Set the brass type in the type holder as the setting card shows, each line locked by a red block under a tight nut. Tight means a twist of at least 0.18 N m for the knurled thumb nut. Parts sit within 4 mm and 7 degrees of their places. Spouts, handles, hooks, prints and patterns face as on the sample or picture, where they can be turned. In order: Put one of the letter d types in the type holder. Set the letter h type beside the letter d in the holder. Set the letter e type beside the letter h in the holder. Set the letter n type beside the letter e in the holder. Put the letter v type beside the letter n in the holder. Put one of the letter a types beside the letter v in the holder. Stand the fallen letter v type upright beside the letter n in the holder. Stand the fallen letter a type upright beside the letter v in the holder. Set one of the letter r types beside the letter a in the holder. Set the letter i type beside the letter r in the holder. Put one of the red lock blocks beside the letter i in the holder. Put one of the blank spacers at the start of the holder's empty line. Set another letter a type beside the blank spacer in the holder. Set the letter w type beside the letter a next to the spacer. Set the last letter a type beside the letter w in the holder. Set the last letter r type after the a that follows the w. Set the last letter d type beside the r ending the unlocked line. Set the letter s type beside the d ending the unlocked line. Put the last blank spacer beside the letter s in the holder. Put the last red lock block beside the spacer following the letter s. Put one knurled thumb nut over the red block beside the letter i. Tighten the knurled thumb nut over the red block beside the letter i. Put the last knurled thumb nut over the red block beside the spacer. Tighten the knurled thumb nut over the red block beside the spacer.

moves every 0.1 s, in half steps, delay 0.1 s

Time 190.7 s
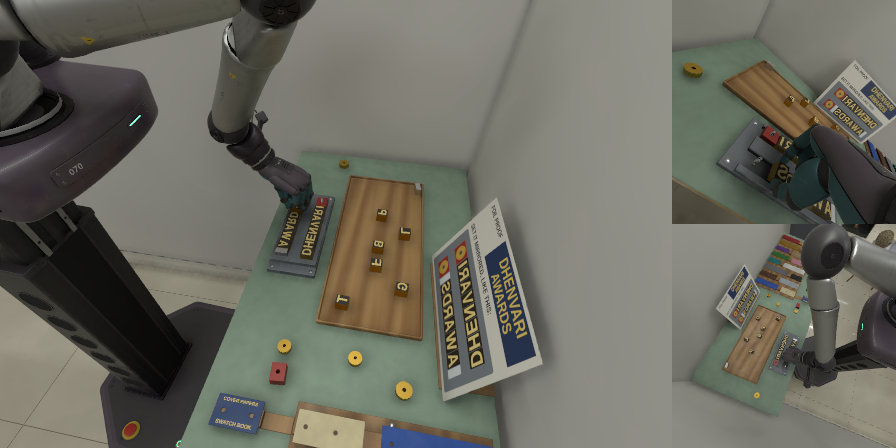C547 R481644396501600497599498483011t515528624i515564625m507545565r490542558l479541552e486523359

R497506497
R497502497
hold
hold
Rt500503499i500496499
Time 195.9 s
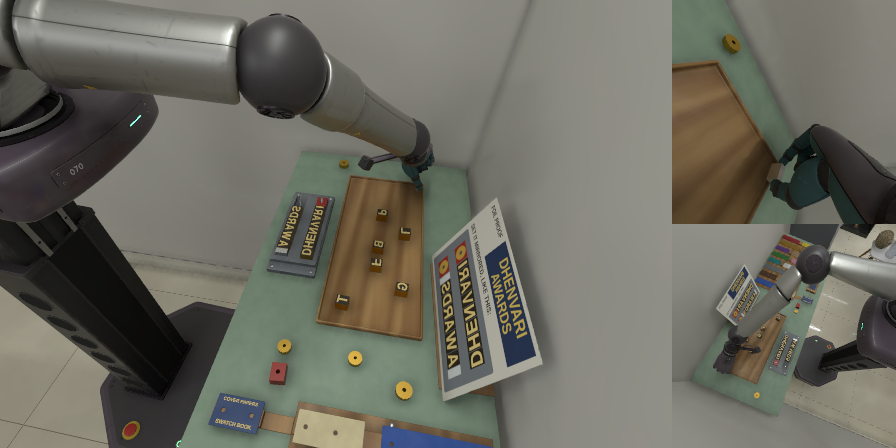C547 R556641419541591499501500600011t515528625i515563626m506544569r491540561l479539555e487537343

R413458488500556500500
R384470478500574500500
R370476469500586500500r500501499l500501499e461354642
R365480463499594498500e448382652
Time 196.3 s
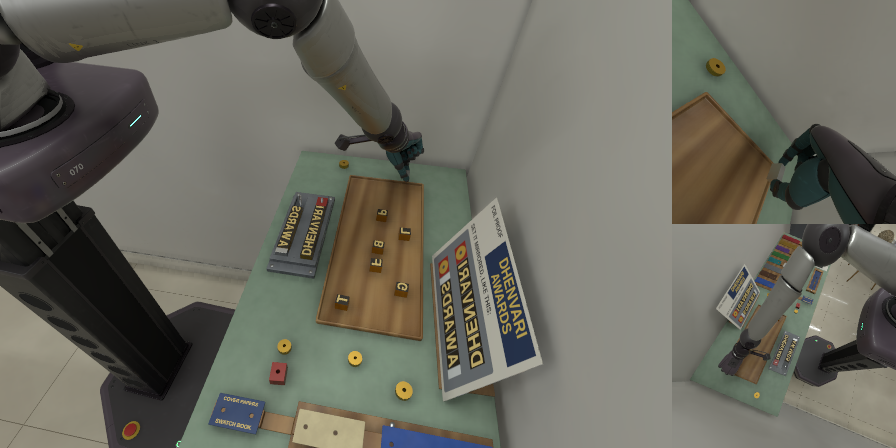C547 R542635418538592488531500595011t515528625i515563626m506544567r490541560l479540554e484512356

R364484459497596500500
R362488460496596498500
R360492461497596500500
R359496462496596501500
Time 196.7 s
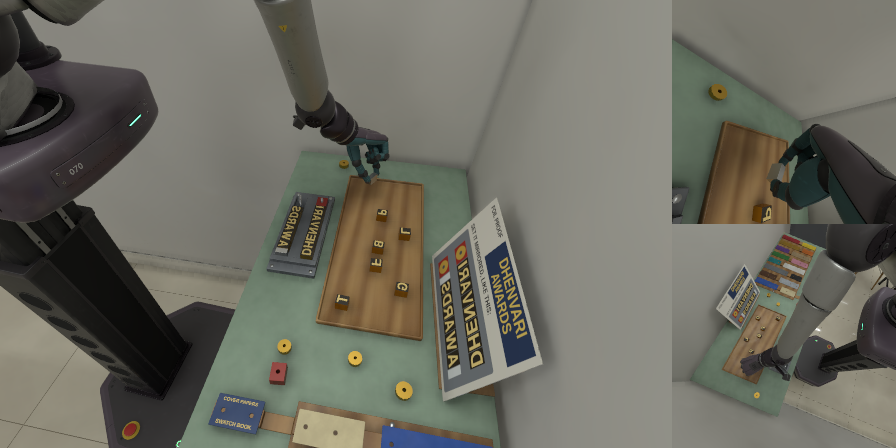C547 R520632411527592471575499566011t515528625i515563626m506544567r490541559l478541553e476501377

R357502464496596501500e471506572
R357508467496594501500e479520560
R365514467496588501500
R379518472497578503500
